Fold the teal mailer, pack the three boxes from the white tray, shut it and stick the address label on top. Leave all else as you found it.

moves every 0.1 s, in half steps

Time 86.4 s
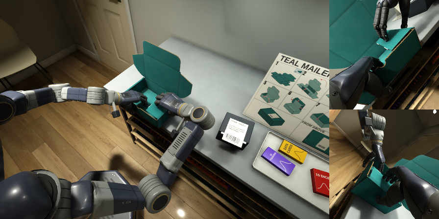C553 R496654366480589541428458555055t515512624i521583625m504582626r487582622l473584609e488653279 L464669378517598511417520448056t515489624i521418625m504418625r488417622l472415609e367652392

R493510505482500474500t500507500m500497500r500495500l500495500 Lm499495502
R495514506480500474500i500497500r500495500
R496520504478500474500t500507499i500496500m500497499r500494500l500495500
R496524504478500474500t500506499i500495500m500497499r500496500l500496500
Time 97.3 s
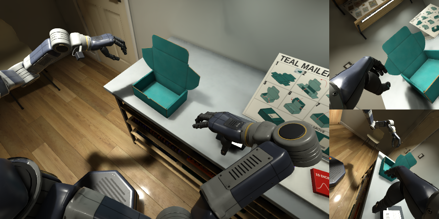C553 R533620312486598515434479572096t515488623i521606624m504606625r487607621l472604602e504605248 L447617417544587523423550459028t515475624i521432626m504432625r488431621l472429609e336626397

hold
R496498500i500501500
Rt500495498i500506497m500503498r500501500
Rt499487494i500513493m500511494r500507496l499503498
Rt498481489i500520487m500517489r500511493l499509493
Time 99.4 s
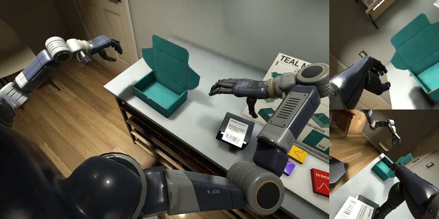C553 R559620346482598510413479546096t515464606i521630607m504630608r488631604l469625583e552605276 L442617416534587537441550436028t515475624i521432626m504432625r488431621l472429609e344625360

B515449556
B512456548
B509465538
B506475527
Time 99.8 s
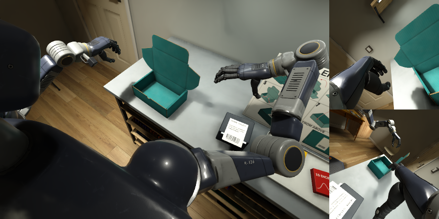C553 R566621364480598506408479532096t515464606i521630607m504630608r488631604l469625583e570605293 L440617416528587541451550428028t515475624i521432626m504432625r488431621l472429609e351625345

B503487514
hold
hold
hold
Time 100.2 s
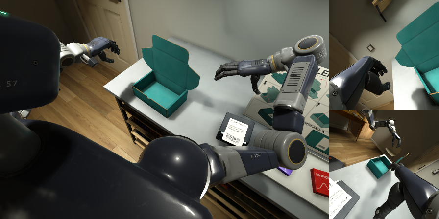C553 R566620366480598506407480530096t515464606i521630607m504630608r488631604l469625583e572605296 L439617415527587542453550427028t515475624i521432626m504432625r488431621l472429609e353626342

hold
hold
hold
hold
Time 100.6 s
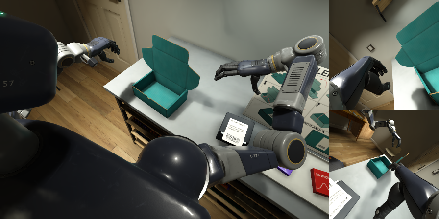C553 R567620366480598506407479530096t515464606i521630607m504630608r488631604l469625583e572605296 L440617415527587542453550427028t515475624i521432626m504432625r488431621l472429609e353625343

hold
R523510462498510496500t500503504i500495505m500496504r500496504l501497504e514496455
R553524426497518494500t500511509i500489509m500489509r500489510l502491510e524490414
R564530409497522494500t500509507i500495503m500498501r500494506l502495506e519490397
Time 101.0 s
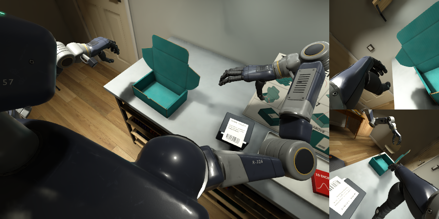C553 R572623359483598506409482536096t515467610i521625612m504626612r488627608l470622588e575604286 L439617416527587542453550427028t515475624i521432626m504432625r488431621l472429609e353625343

R562530411497522494500t501500500i500495503m500498502r500498501l501499501e510492407
R560530415495522492500t500499500i500497502m500496503r500497502l501498502e503498420
R560528417495522492500t500499500m500496504
R560530415495522492500t500503502m500496503
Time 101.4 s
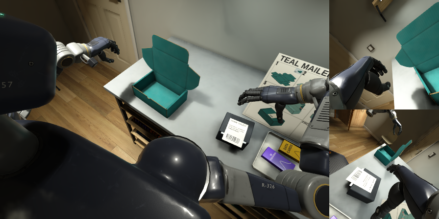C553 R586630340490599505415489552096t515471613i521620615m504621616r488621613l472617592e576604267 L439617415527587542453550427028t515475624i521432626m504432625r488431621l472429609e353625343

R562528415495520492500t500504502
R562528415495520492500t500506503i500496502m500497501e489502445
R560528415495522492500t500518508i500489505m500493502e489498447
R560528415495522492500t500501500i500499500m500499500e488500455
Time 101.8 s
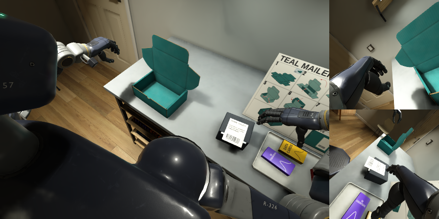C553 R600637321497600502424496565096t515479617i521615618m504617618r488620614l472617593e573605254 L439617415527587542453550427028t515475624i521432626m504432625r488431621l472429609e353625343

R555526421495520493500t500496498i500504498m500502500e489500465
R532516451496512496500
R510504483
hold
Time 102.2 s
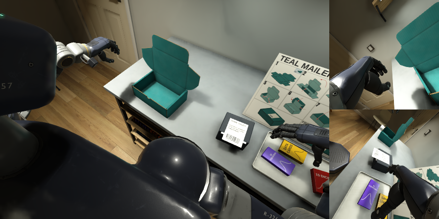C553 R609641310500600500431500572096t515475616i521618616m504619618r488620614l472616593e571605249 L440617415527587542453550427028t515475624i521432626m504432625r488431621l472429609e353625343

hold
hold
hold
hold
R496496498
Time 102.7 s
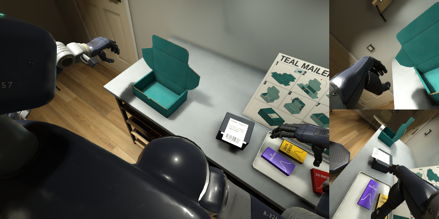C553 R609641310500600500431500572096t515475615i521619616m504619618r488620614l472616593e571605249 L439617415527587542453550427028t515475624i521432626m504432625r488431621l472429609e353625343

hold
hold
hold
R500532496t500502501m500499500r500499501l500499501
R501566494t500506503i500498501m500498501
